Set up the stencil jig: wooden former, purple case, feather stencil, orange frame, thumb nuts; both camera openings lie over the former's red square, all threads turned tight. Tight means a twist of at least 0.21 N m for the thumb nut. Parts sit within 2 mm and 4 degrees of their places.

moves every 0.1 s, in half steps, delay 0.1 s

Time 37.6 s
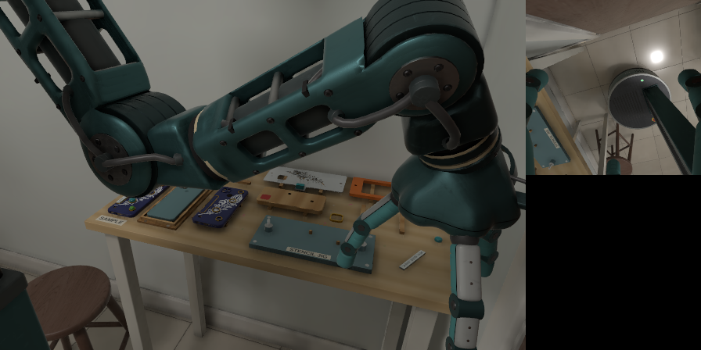C527 R537564316500600500409500459148t500416653i573542653m427542653e466532334

hold
R503504510500490497500t500506500i495497500m505497500
R506510526499476494500t500511500i491495500m509495500
R511518545499458492500t500508503i489494504m511494504
R514524562499442487500t500499500i500500499m500500499
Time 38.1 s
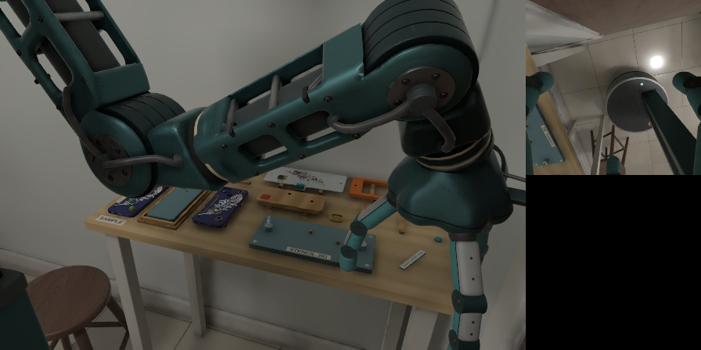C527 R538565319503600500414502449136t500424653i566538653m434538653e465532335

R515528571498432486500t500500499i499499499m501499499
R516530573495428484500t500500498i501501498m499501498
R517530575493428482500t500503499i499499499m501499499
R516530576492428484500t500508501i489494502m511494502
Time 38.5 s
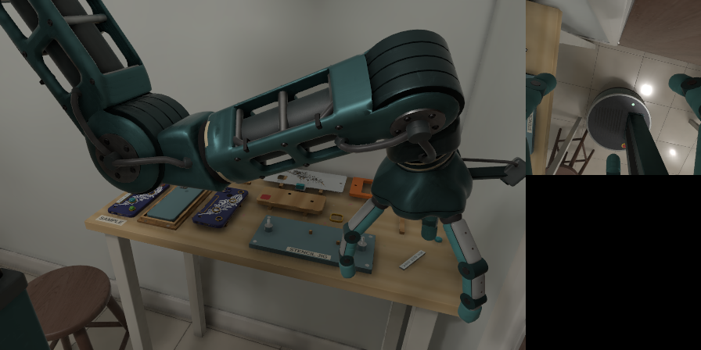C527 R541570331511599500442507419133t500424653i564537653m436537653e465534338

R516528576489428485500t500521502i473485502m527485502
R517528575489428485500t500505501i494496501m506497501
R516528573486428485500t500494499i509505498m491505498
R515528575486426485500t500488498
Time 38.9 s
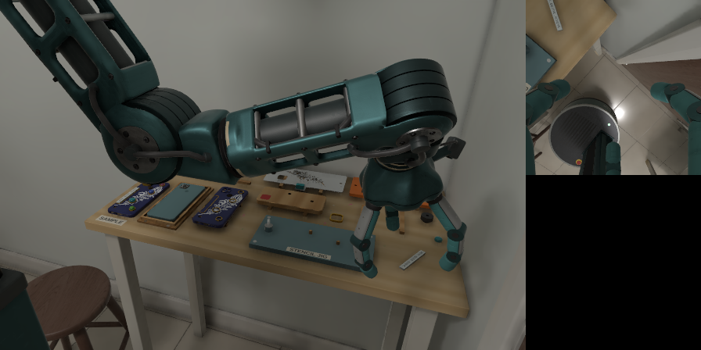C527 R545577349523597502497503400102t500437654i549528655m450529655e467533343

R513526574483426485500
R513526574482428487500
R510524574481428486500
R507524575479428487500
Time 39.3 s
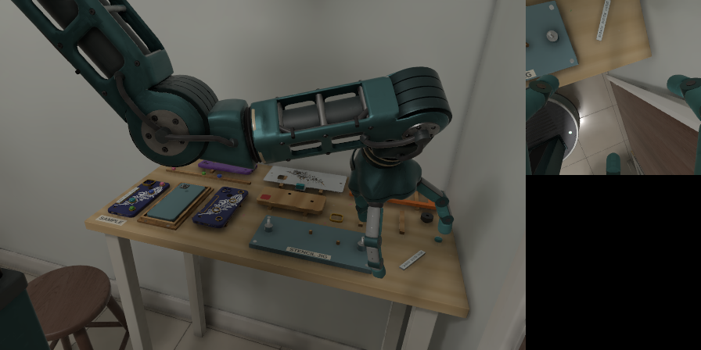C527 R548582364531595504547489412128t500427652i563536653m437536653e472531350

R506522574479426487500
R503522574478426489500
R497520572477426488500
R493518571475426490500
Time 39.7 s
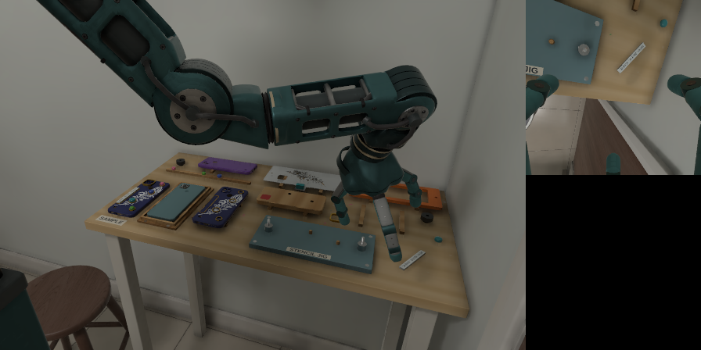C527 R549587379536593508582472450129t500427652i563536653m437536653e476528358

R489516569475426490500
R485516568475424490500
R478516568475424490500
R472512566475426490500
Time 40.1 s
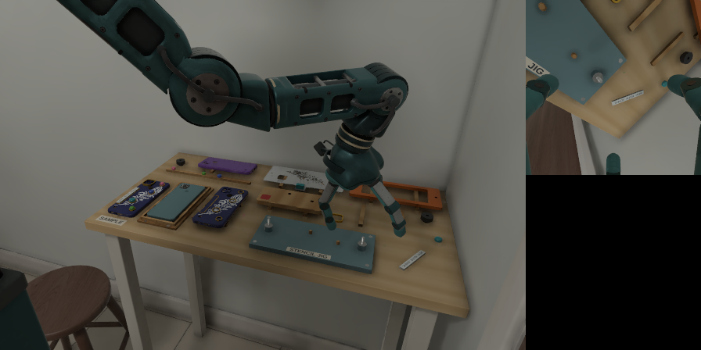C527 R546591394538592512592461504129t500427652i563536653m437536653e477526368

R464510563476426492500
R458510561476426492500
R450508558477426491500
R443506555479428492500
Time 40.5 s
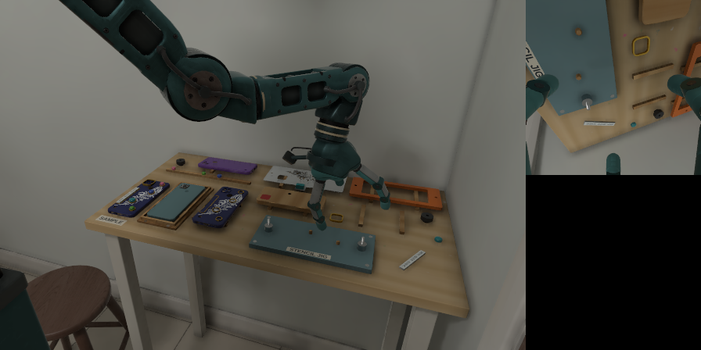C527 R540593405537592516577460550129t500427652i563536653m437536653e472527377

R438504551479430492500
R432502549480432493500
R424502546483432493500
R418500544485434494500
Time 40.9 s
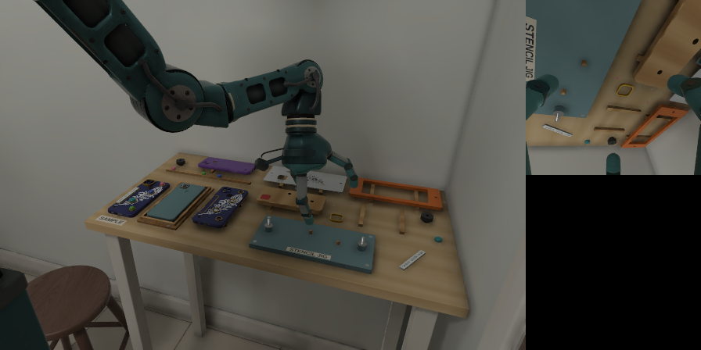C527 R527594416534592520539467586129t500427652i563536653m437536653e461533381

R413498541485436494500
R410496538485438494500
R406496533486440495500
R404496534489442495500
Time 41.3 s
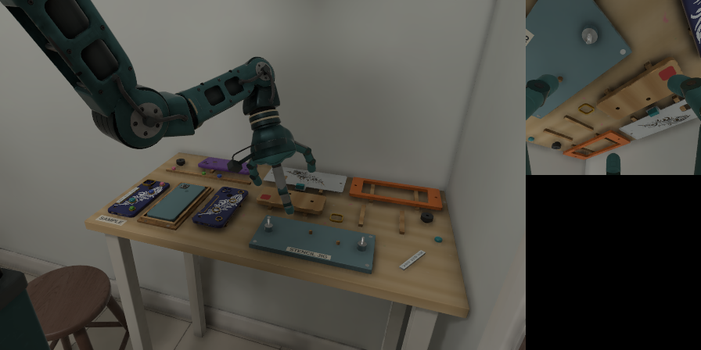C527 R509593424528593523495477597129t500427652i563536653m437536653e447539380

R400494531491444496500
R399494530492446497500
R398492527492448497500
R396492528492448497500
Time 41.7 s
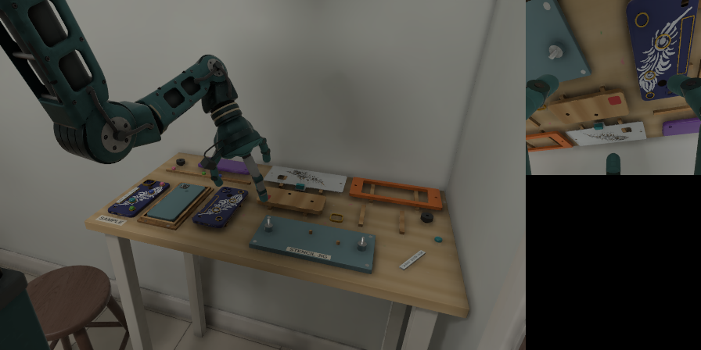C527 R486592431520594527452486587129t500427652i563536653m437536653e435543375

R394490527495448496500
R392488525495448496500
R392488525497450498500
R392488525497450498500
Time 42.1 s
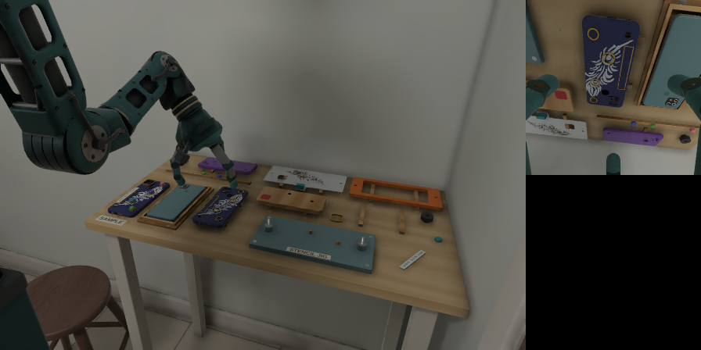C527 R464590436513595528423492564129t500427652i563536653m437536653e427545369

R393488524500450497500
R392488523500450497500
R391488524501452496500
R391486524501452496500
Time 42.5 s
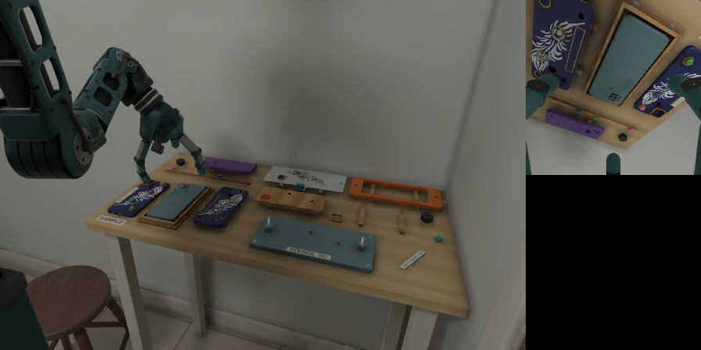C527 R444587441506595530407494538129t500427652i563536653m437536653e423546365

R393486524501452496500
R395486522502452497500
R410490518502460497500
R431492514504470498500
